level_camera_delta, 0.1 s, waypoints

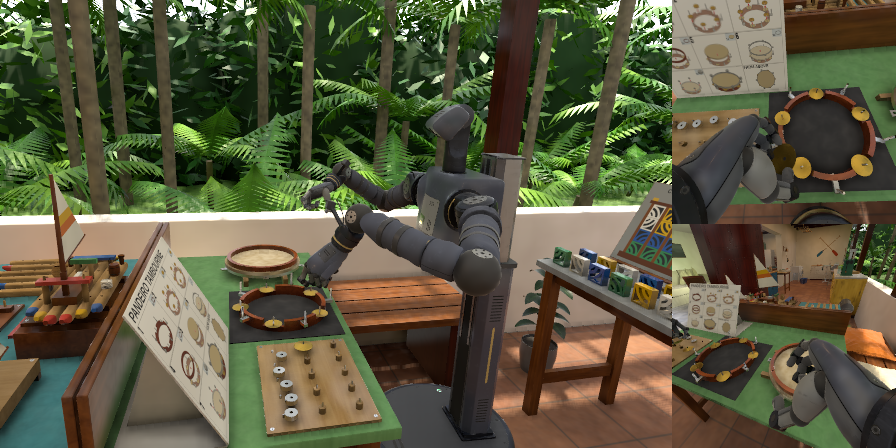R -51 376 1551, 7 76 -65, -95 -14 -26, 31, tips 15 15 110, 16 78 109, 6 44 74, -10 40 66, -21 39 60. L -27 457 1104, 0 86 51, 82 -29 49, 23, tips 17 -20 107, 17 -72 108, 7 -44 67, -10 -42 59, -21 -40 54. Base. Camera 581, 1 26 97, 100 -4 0

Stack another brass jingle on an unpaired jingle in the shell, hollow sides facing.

R475505411469494499501t501500498i500501500m500500500r500500500l500500500 L479484509533490496484t500496499i501505499m500499500r500501500l500500500 B500500499
